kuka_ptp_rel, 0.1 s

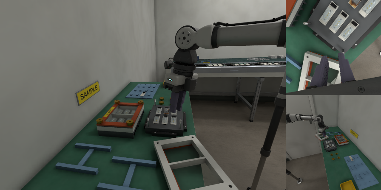R joints -65 90 91 105 -84 -82 13, 758 112 112, 16 0 -99, -79 -61 -12, 21. Torso joints 676. Base. Camera 868 574 346, 0 -93 -36, -100 2 -6

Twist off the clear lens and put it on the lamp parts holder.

PTP_REL {A1 3.48, A2 0.47, A3 0.23, A4 -0.78, A5 -1.10, A6 -0.70, A7 4.74}
